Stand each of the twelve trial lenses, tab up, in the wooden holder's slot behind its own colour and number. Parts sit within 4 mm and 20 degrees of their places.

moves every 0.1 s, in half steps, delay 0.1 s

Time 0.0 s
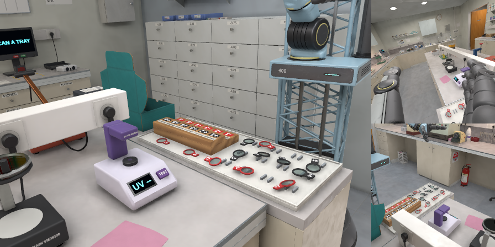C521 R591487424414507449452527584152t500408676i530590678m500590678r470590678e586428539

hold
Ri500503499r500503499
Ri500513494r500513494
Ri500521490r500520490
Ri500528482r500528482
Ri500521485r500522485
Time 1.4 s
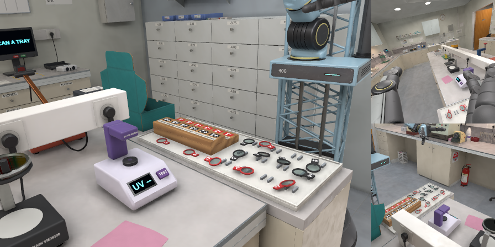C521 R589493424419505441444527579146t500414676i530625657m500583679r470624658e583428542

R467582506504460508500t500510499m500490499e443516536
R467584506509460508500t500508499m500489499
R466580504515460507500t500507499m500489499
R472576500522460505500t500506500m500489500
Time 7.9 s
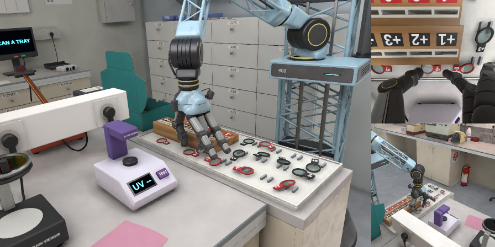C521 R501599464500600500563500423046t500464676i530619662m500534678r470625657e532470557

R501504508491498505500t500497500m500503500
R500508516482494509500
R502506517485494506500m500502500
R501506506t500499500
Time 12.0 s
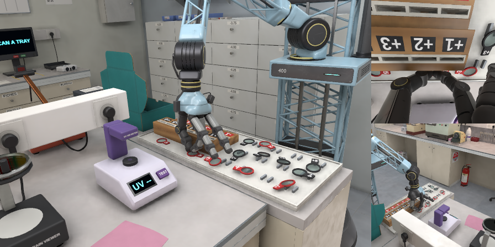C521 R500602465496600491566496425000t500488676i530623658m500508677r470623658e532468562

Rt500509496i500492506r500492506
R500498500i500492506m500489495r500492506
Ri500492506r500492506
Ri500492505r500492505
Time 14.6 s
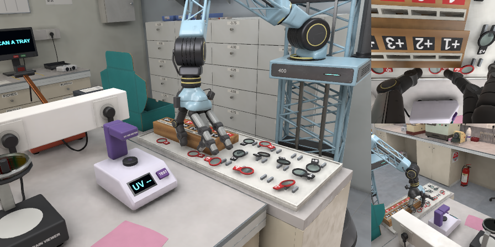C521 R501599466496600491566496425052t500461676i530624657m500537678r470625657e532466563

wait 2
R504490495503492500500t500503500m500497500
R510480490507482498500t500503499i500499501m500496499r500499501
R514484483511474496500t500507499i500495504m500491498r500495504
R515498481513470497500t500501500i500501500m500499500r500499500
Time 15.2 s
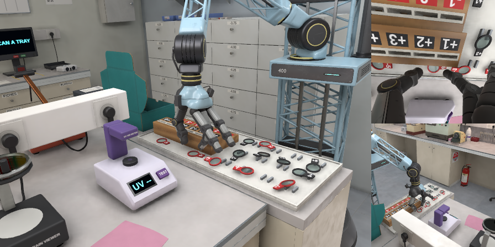C521 R502596464498600494572498431047t500463676i530624657m500534678r470625657e533466562

R510512488510476498500r500501499
R507516495504488498500t500499500m500503501
R503512500501496498500
R501506498
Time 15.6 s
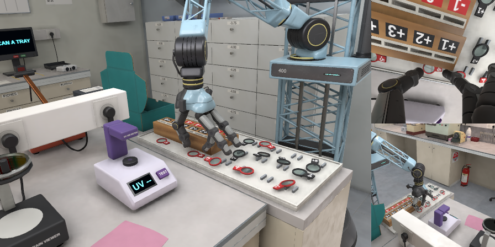C521 R504598462500600500581500441045t500465676i530625657m500533678r470625657e531471558

hold
hold
hold
R499502502
R500506500
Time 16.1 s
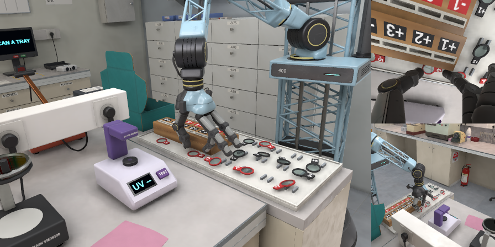C521 R504599462500600500581500441045t500465676i530625657m500533678r470625657e531471558

R500510500
R498512499
R500512500
R500512500
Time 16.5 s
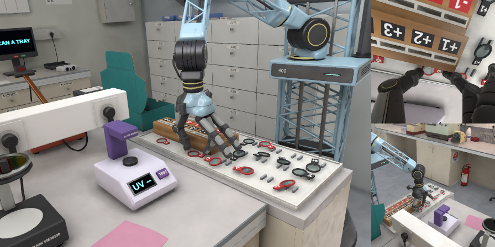C521 R504600462500600500581500441045t500465676i530625657m500533678r470625657e530472557

R500512500
R500510500
R500500500
hold
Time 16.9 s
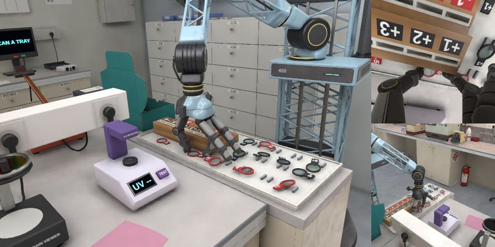C521 R504602462500600500581500441044t500465675i530625657m500533678r470625657e530473556

Rt500499501
hold
Rt500499501
hold
Rt500500501m500499500
Rt500504500m500496500
Rt500506500m500495500
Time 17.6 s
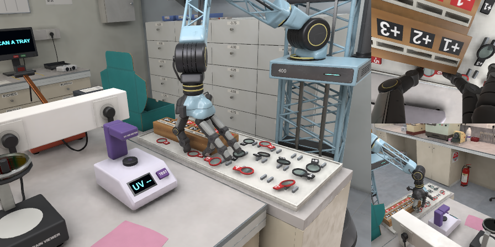C521 R504602462500600500581500441044t500465676i530625657m500533678r470625657e530472556

Rm500495500
Rt500506499m500495500
Rt500506500m500495500
Rt500506500m500495500
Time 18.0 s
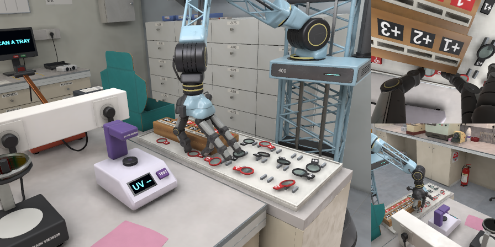C521 R504602462500600500581500441037t500469676i530625657m500529678r470625657e530472557

Rt500505500m500500499
Rt500505500
Rt500502499i500499501m500495499r500499501
Rt500505498i500494505m500490498r500494505
Ri500493506r500493506
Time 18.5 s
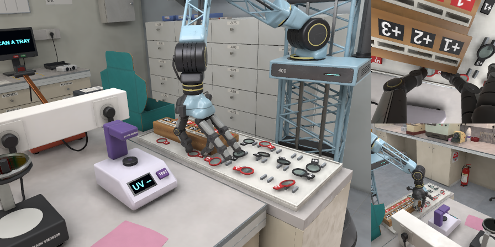C521 R503602462500600500581500441032t500474676i530624657m500529678r470624657e530472556

Ri500493506r500493506
Ri500492506r500492506
Ri500492506r500492506
Ri500492506r500492506
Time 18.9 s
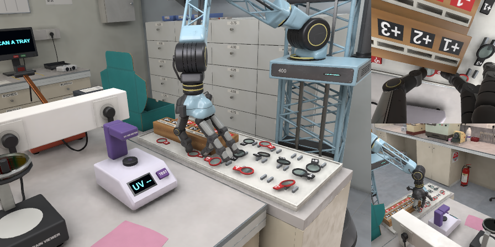C521 R504602462500600500581500441032t500473676i530617664m500528678r470617663e530472557

R500498500i500492505r500492505
R500488500i500493504r500492505
R502468501
R503448500i500495503r500494503
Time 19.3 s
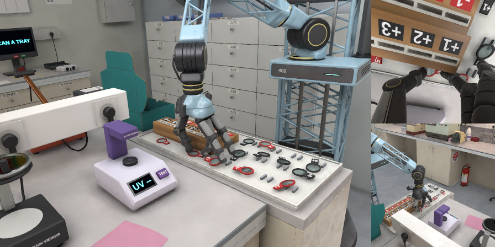C521 R504600462500600500581500441032t500473676i530606671m500528678r470606671e531471557

R508426499500510500500i500495503
R517410498501522498500
R528418500501540498500e539442506
R537444502501556498500e540448499
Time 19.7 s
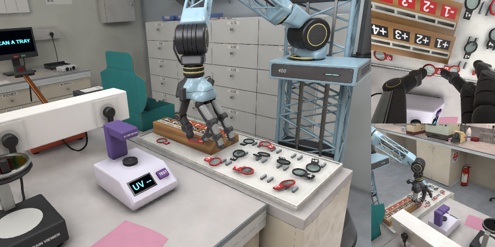C521 R506584462500600500574500433032t500473676i530601674m500528678r470601673e538460559

R538480500501564498500e536458488
R536504500501564498500e532470479
R528524500503554500500e520486478
R523536500500542500500
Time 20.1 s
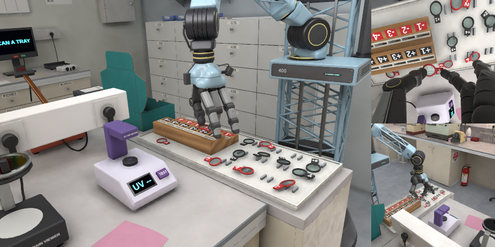C521 R513580462500600500543500410032t500473676i530601674m500528678r470601673e543454557

R513536500500526500500
R506530502500512500500
R502518501
hold
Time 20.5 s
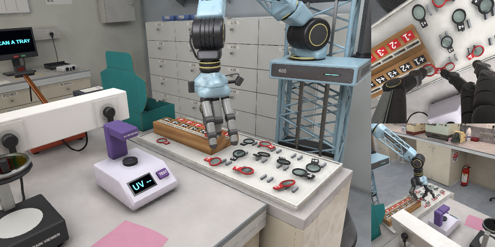C521 R516587462500600500522500402032t500473676i530601674m500528678r470601673e545454553

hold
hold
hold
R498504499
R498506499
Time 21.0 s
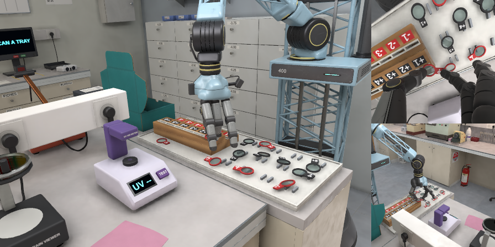C521 R516588462500600500522500403032t500473676i530601674m500528678r470601673e544454553

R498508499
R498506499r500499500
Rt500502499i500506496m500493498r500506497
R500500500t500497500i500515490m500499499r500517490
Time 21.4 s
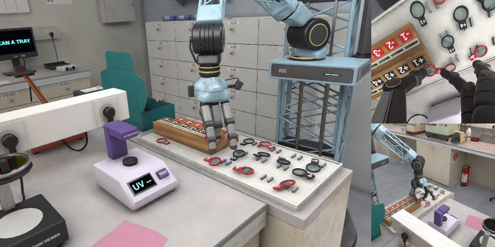C521 R516590462500600500522500403032t500473676i530601674m500528678r470600673e544455552

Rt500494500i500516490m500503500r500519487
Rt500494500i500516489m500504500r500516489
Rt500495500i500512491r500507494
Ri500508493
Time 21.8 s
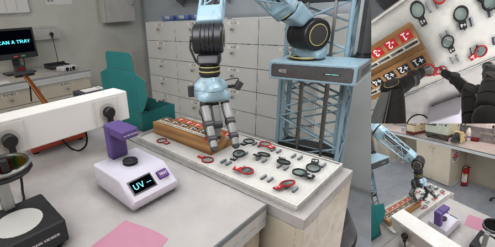C521 R516590462500600500522500403040t500467676i530620661m500531678r470619662e544455552

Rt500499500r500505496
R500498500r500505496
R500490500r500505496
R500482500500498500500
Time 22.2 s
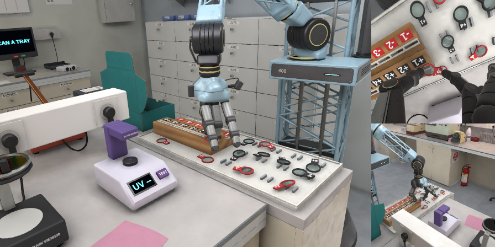C521 R516589462500600500522500403042t500466676i530624657m500531678r470623659e544455552

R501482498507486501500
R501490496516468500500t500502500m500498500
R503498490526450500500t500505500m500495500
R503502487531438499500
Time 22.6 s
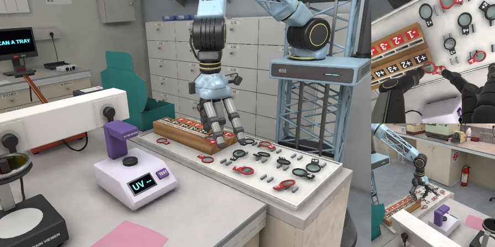C521 R516586461499600510542509410039t500468676i530625657m500530678r470624657e544457548

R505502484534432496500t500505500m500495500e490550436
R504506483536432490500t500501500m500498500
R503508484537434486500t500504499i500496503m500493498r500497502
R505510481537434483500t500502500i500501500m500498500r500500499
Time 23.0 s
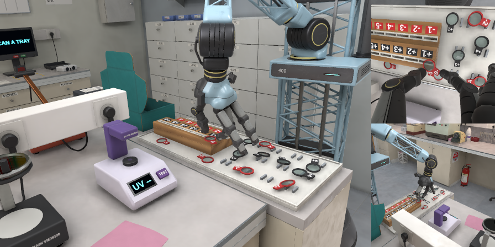C521 R516587458496594533580523444030t500471676i530624657m500525678r470624658e542468535

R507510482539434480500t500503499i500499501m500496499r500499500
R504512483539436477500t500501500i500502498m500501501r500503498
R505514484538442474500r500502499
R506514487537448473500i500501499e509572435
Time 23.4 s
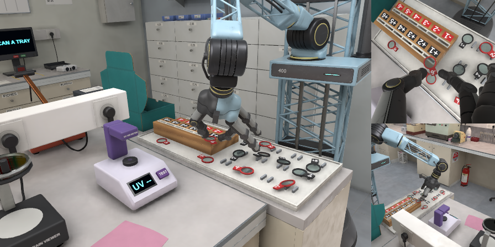C521 R518589455492584554598515491026t500474675i530624657m500523678r470626656e544481520

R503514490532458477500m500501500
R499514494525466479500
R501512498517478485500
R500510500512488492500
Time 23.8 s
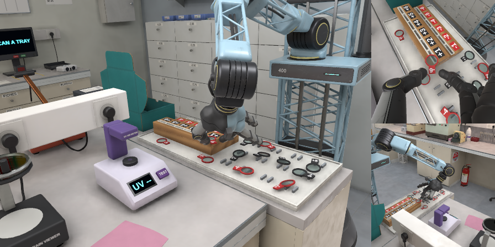C521 R518591454490575565599499516027t500473675i530625656m500524678r470623658e545490512

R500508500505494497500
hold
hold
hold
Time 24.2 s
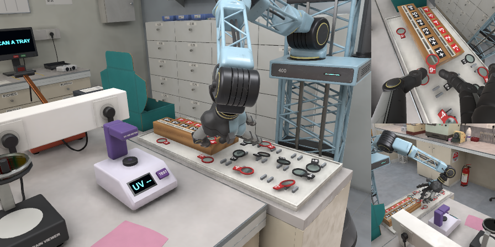C521 R518592454489573568598496520027t500473675i530625657m500524678r470623658e546493510

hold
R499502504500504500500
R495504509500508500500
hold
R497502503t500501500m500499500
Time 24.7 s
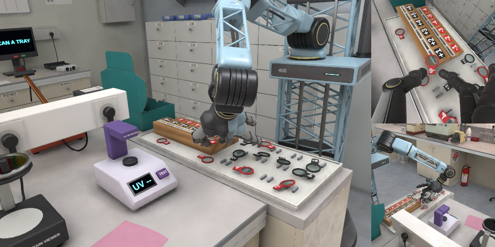C521 R518593455491573568598496517027t500473675i530625656m500524678r470623658e545494510

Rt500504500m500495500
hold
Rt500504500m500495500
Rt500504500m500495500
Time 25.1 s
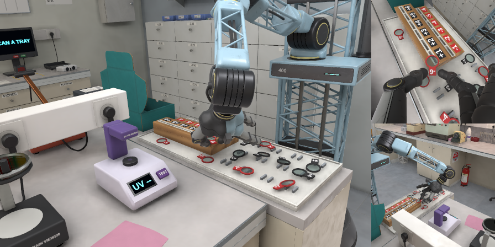C521 R517593455492573568599496516021t500476675i530625657m500521678r470623658e545494510

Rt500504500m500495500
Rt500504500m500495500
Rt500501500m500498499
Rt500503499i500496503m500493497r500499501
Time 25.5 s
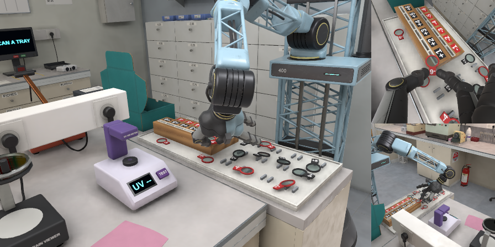C521 R517593455492573568599496516015t500479676i530625657m500517679r470623658e545494510

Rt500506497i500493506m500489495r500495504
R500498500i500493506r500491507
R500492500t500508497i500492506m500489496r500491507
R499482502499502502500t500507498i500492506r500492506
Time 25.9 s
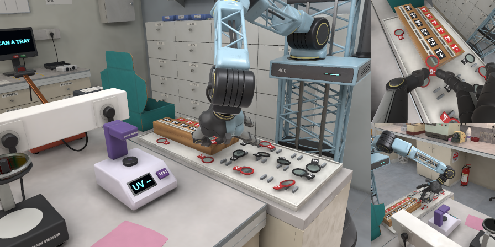C521 R517593455492573568599496516013t500480675i530619661m500516677r470619662e545494510

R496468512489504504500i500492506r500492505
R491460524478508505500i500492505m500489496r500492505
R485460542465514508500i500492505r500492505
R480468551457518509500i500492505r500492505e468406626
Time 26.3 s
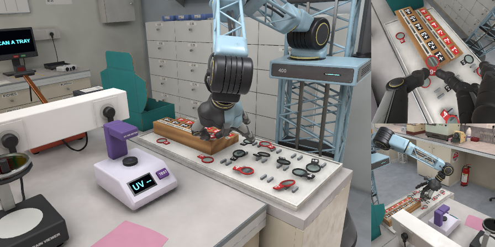C521 R517587457491578563599500514013t500480675i530610668m500516678r470608669e544486517

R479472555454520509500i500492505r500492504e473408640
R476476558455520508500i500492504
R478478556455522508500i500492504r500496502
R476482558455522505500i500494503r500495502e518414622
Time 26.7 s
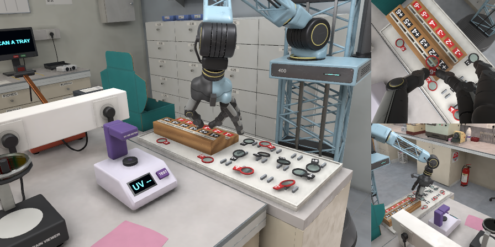C521 R512582469491594534599511497013t500480675i530600674m500516678r470599674e539463549

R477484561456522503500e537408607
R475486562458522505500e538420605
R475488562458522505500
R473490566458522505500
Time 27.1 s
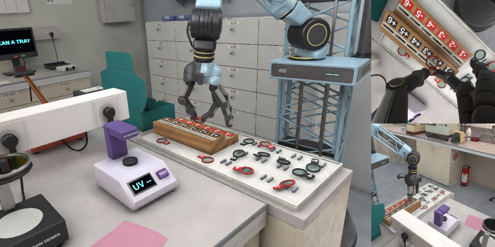C521 R507579480489599506597512479013t500480675i530595676m500516678r470595676e546446571

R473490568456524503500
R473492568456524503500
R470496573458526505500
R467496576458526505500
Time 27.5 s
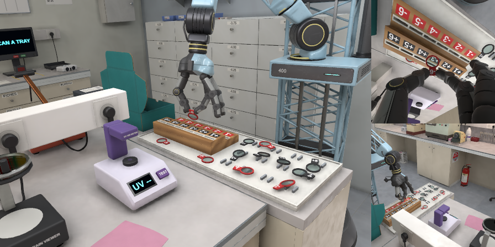C521 R502577494484596478591506459013t500480675i530595676m500516678r470594676e553438592

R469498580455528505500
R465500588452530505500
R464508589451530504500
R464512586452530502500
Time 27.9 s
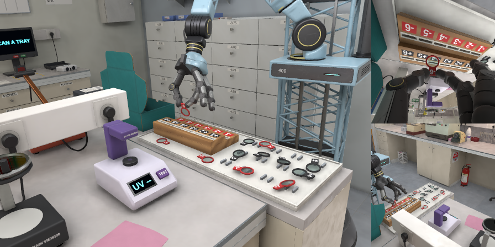C521 R496577508474586456582495443013t500480675i530595676m500516678r470594676e559436606

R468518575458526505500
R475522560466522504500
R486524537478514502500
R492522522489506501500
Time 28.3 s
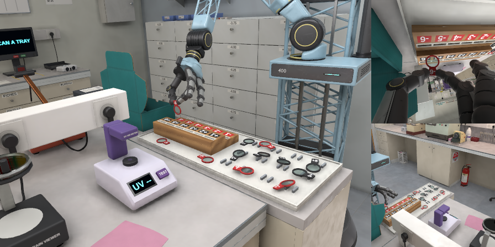C521 R489581524461568438570477432013t500480675i530595676m500516678r470594676e557442623

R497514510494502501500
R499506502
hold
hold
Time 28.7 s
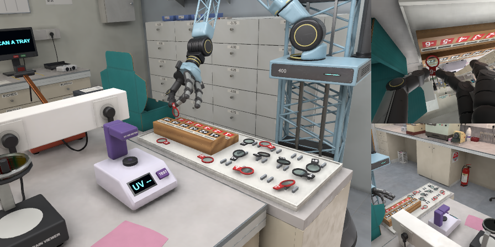C521 R488583526460565435569474432013t500480675i530595676m500516678r470594676e555444625

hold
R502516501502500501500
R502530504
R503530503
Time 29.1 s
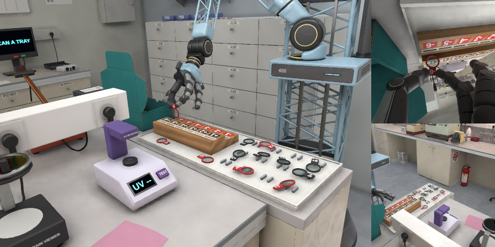C521 R488585526460565436569475432013t500480675i530595676m500516678r470594676e554444624

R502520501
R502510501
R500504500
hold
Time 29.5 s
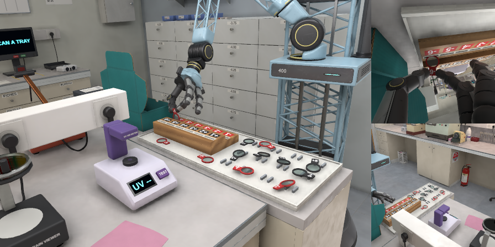C521 R489589526460565436569475432013t500480675i530595676m500516678r470594676e551447622

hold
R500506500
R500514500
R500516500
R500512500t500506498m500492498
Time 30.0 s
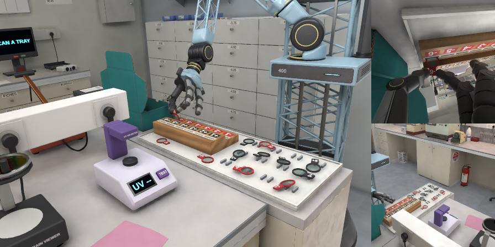C521 R489590527460565436569475432013t500480675i530595676m500516678r470594676e550447622

R500506500t500502499m500497499
Rt500499500m500500499
Rm500500499
Rt500499500m500501500
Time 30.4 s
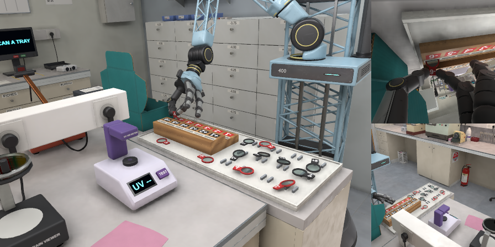C521 R488592526460565436569475432014t500479675i530595676m500517678r470594676e549448621

Rt500499500m500501500
Rt500497500m500503500
Rt500496500
Rt500498500i500504498m500503500r500504498
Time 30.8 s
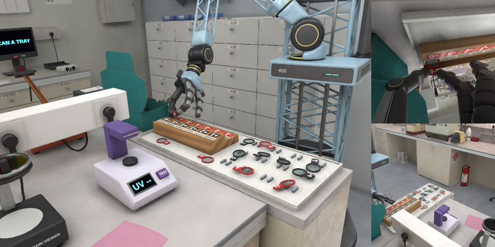C521 R489592526460565436569475432017t500478676i530595676m500518678r470594676e549448621

Ri500516491r500515492
R502498501i500517491m500502500r500520489
R502488507i500516490r500520488
R502474507503500500500i500516489r500516488
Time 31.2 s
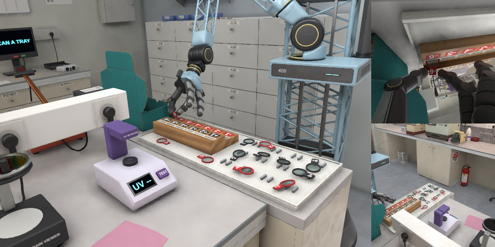C521 R489592527460565436569475432023t500475676i530610669m500522678r470610668e550448622

R496468489511500493500i500512490r500511491
R489470460517502485500t500498500i500509492m500503500r500507494
R480478435528504479500t500494500i500505496m500506500r500504497
R476482424534506474500t500491500m500509500r500502498
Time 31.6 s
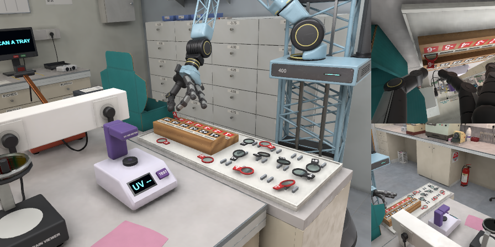C521 R487586523464573442566476429025t500475676i530622658m500523678r470623658e554442614

R477488420538506472500t500490500m500510500
R477496423538506472500
R475502426540508473500e457530407
R476510427538508474500e451542401
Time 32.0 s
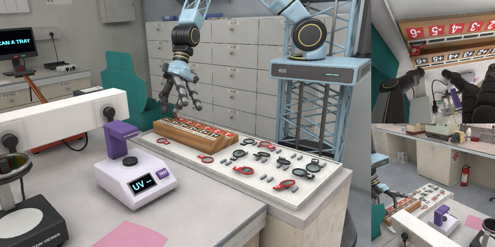C521 R482584508479591465559484421044t500465676i530625657m500533678r470624657e548444596

R478522431537508476500e447554393
R480532435536506478500e448564389
R483544445531506481500
R488554457525506484500
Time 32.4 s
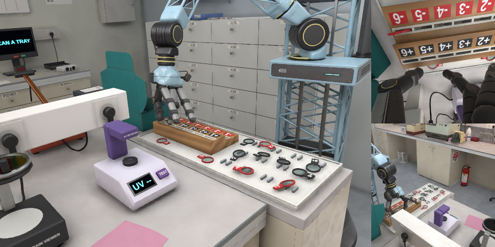C521 R479588496493599488553494416046t500464676i530625657m500534678r470624657e539453580

R493552477515504491500
R496540489507500498500
R498520499
R500508500
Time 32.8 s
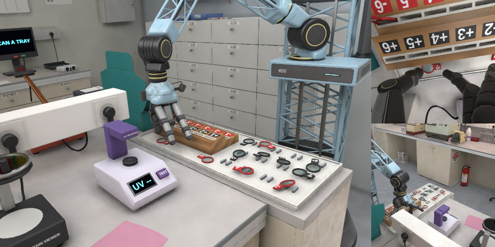C521 R477598490500600500551500414046t500464676i530625657m500534678r470624657e532465567

hold
hold
hold
R500502500
R500506503
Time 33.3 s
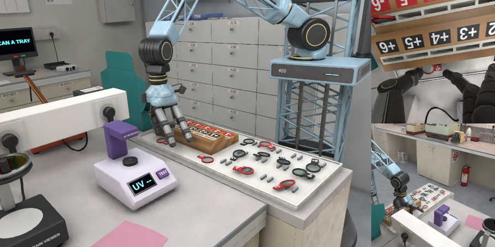C521 R477599490500600500551500414046t500464676i530625657m500534678r470624657e532465567

R499510504500498500500
R499510504
R500512500
R500512500
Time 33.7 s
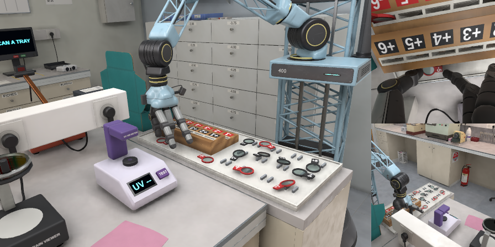C521 R477601490500600500552500414046t500464676i530625657m500534678r470624657e532466567

R500512500
hold
R500500500
hold
